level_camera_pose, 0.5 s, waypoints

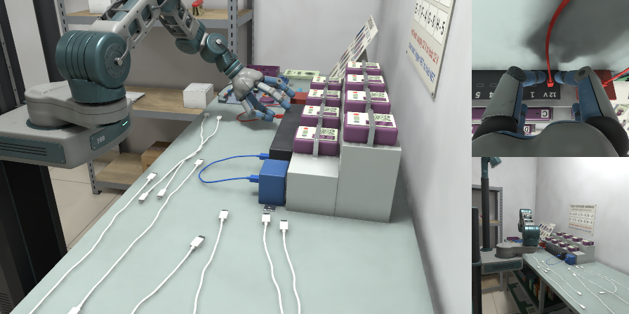R 112 423 1196, 69 70 -17, 65 -50 57, 89, tips 0 -25 158, 24 0 157, 0 83 158, -87 0 158. Base. Camera 1276, 0 44 90, 100 1 0
R528606549569570483565450557089t500500500i500500500m500500500r500500500 B500500500

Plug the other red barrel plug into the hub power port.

R528606549569570483565450557078t500512500i493500501
